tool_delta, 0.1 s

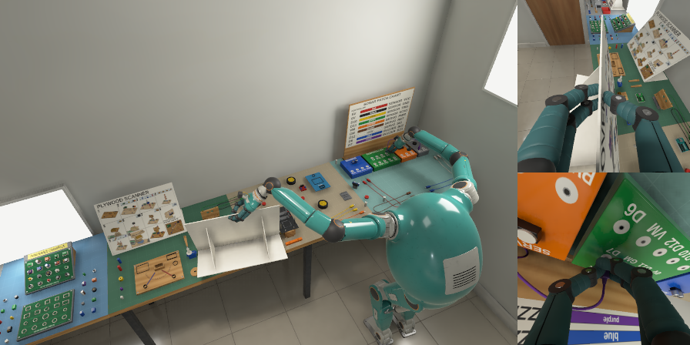R 751 1418 1765, -39 84 37, -57 9 -81, 0, tips 0 -6 144, 12 -3 142, -12 13 146. L -207 1089 968, -78 62 -11, -15 -2 99, 0, tips 0 6 144, 12 -10 145, -12 -5 146. Base. Camera 2305, -6 66 75, 100 8 0

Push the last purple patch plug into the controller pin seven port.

R502500501500500500500t500525485i500486491m500468482 L500500499t500474484i500519490m500528482 B500500500
